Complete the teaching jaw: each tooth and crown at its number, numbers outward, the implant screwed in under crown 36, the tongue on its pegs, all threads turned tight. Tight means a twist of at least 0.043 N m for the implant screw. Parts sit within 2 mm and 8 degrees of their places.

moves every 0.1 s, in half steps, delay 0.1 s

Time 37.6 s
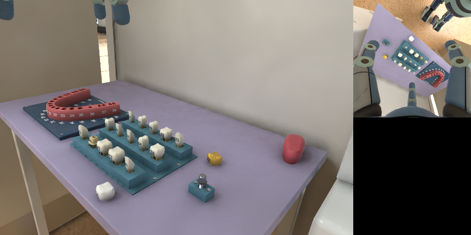C523 R465499339500600500418500557142t500418647i571541647m429541647e385433306

hold
B504503494
B514509479
B526515462
B534518453
B532517456
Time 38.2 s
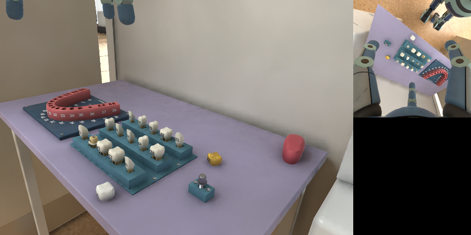C523 R469499342500600500424500565142t500418647i571541647m429541647e387433318

B521512470
hold
hold
hold
hold
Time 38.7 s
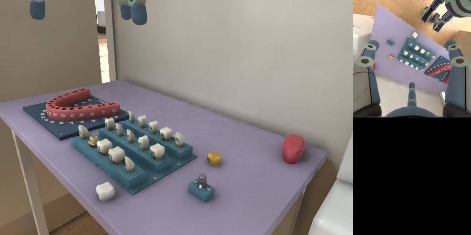C523 R472499343500600500427500569142t500418647i571541647m429541647e388433324

hold
hold
hold
R495518509504510499500
R488538519506520497500
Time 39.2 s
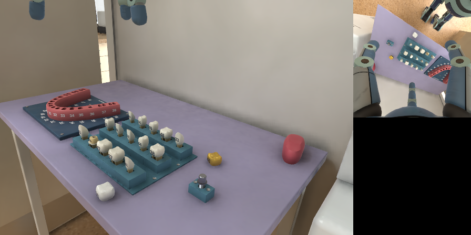C523 R472500344501600501429500571142t500418647i571541647m429541647e388433323

R482556524506522497500
R478570532507522496500
R475582537507524496500
R471590542507524496500
R471592542508522497500
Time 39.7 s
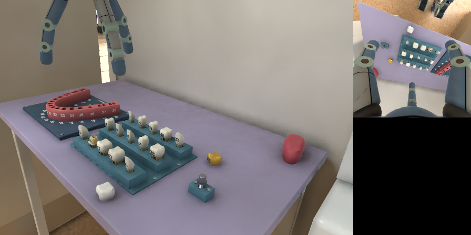C523 R466520353505600506446498584142t500418647i571541647m429541647e385432321

R471592542508522497500
R472590540507522496500
R474586539507522496500
R475576534508524497500
R479560527508522497500
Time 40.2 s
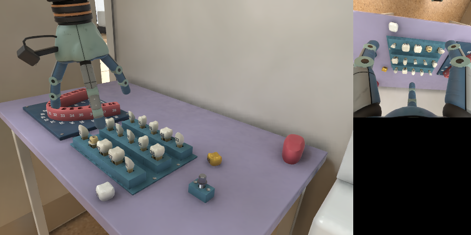C523 R459544364510599511465493594142t500418647i571541647m429541647e391433323

R486544520506514497500
R490532513
R496516507
hold
hold
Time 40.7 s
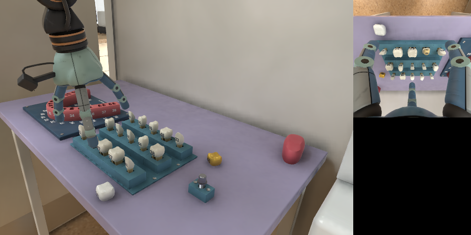C523 R456551368512598513471491595142t500418647i571541647m429541647e394433325

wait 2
R517500494497488500500t500512500i490494500m510494500
R535500487496474501500
R553500482494468503500t500511500i490495500m509495500
R566500478493466502500t500507499i491495499m509495499
R577500472493466502500t500506500i491495500m509495500
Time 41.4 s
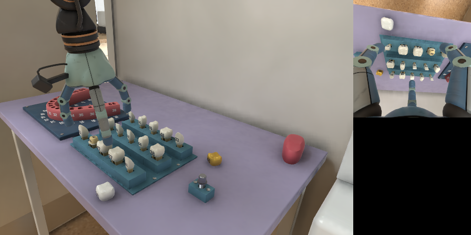C523 R465551365508599511454494588123t500431647i560535647m440535647e401435328

R587500467493468502500t500505500i491494500m509495500
R593502467493468502500t500506500i490494500m510494500
R593504467493466502500t500507500i490494500m510494500
R589508469494466500500t500508500i490494500m510494500
R583512469493468499500t500508500i490494500m510494500
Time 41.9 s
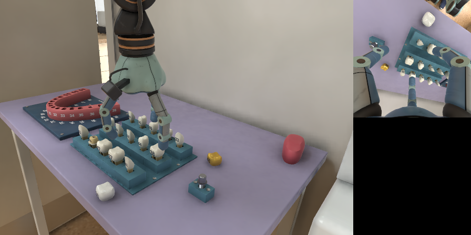C523 R489552356502600507428497570094t500440647i546526647m454526647e420442333

R577514472493468499500t500508500i490494500m510494500
R574516475493468502500t500508500i489494500m510494500
R565518476493468502500t500508500i489494500m511494500
R556518479494472500500t500511500i489494500m511494500
R542514485496484499500t500512500i489494500m511494500
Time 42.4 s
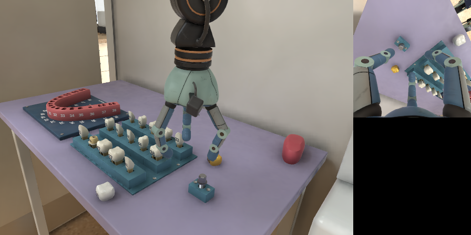C523 R509556348500600501411499545064t500453647i531518647m469518647e437451334

R530512490499494499500t500512500i490494500m511494500
R515506495t500512500i495497500m505497500
R504502499t500513500i496498500m505497500
Rt500512500
Rt500503498i493496497m507496497
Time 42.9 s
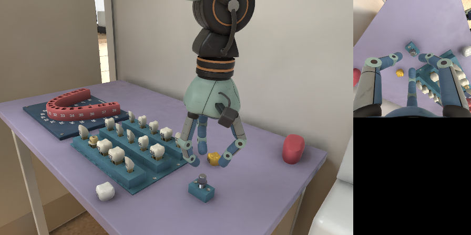C523 R514558347500600500409500540034t500472647i521512647m480512647e440454333

Rt500504500i499499500m501499500
hold
Ri502501501
hold
R500504500m499501500
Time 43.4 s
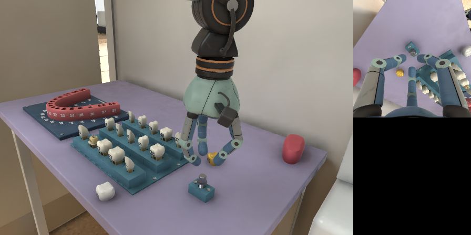C523 R514558347500600500409500540027t500478647i519511647m482510647e440454333

R499518499
R499534499
R499542499
R500542500
R500534500
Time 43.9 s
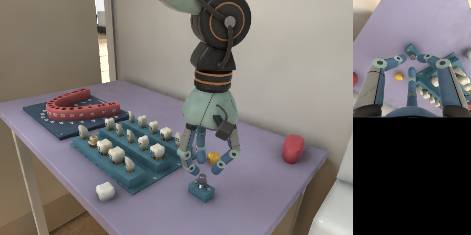C523 R514565346500600500409500540028t500478647i519511647m481511647e443457334

R499524499
R499514499
hold
hold
hold
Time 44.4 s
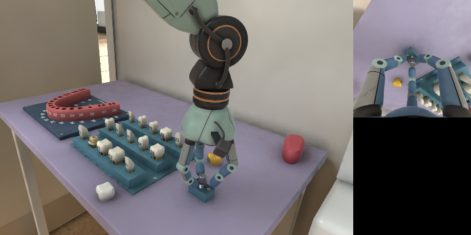C523 R514570346500600500409500540028t500478647i519511647m481511647e444458335

Rt500506500i496498500m505497500
hold
Rt500506500i495498500m505497500
Rt500506500i495497500m505497500
Rt500506500i495497500m505497500
Rt500506500i495497500m505497500
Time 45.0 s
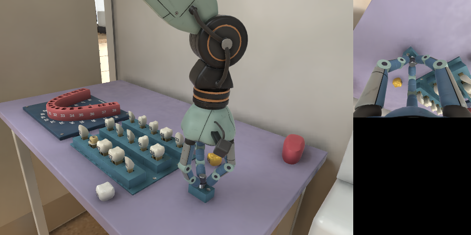C523 R514570346500600500409500540013t500487647i513508647m487507647e444458335

Rt500502499i498499499m503499499
Rt500507496i491494494m510494494
Rt500513492i483490489m517490488
Rt500517490i479488486m521488485
Rt500516491i480489487
